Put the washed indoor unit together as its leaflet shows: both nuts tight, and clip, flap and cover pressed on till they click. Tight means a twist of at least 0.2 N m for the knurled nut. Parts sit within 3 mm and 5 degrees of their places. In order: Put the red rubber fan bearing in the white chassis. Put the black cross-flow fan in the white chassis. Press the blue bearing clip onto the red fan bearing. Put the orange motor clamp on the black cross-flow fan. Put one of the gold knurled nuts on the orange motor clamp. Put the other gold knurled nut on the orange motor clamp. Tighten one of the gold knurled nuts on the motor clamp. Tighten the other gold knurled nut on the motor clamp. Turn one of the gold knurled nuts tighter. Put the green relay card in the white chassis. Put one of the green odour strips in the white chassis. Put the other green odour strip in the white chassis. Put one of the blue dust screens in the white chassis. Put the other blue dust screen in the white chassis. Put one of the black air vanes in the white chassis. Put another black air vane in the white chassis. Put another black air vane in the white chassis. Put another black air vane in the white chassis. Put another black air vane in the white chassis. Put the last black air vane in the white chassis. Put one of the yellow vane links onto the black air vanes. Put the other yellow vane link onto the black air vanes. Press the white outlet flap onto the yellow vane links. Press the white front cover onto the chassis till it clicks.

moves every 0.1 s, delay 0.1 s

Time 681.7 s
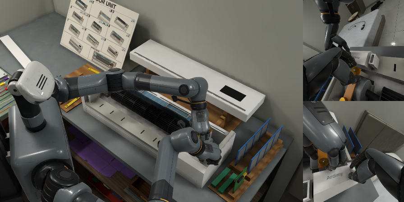C544 R552752431498598517600500510004t517532624i525561625m506544575r487540567e494714336 L545755454503600499485502599035t517481624i526431624m506427625r487460563e462721510

Li501492501
L501501499i501492501r500500501
hold
Rt501498500 L501501499i501494501
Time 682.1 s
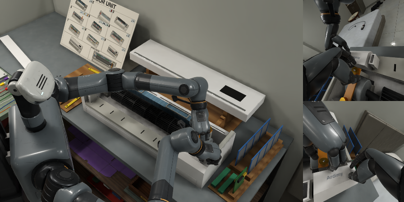C544 R552752431498598517600500510004t517532624i525561625m506544575r487540567e494714336 L545754454503600499485502599037t517479624i526425624m506427625r487460566e462721510

hold
L502500501i500499501
Li500501501
Rt500498501 L501499500i500503500
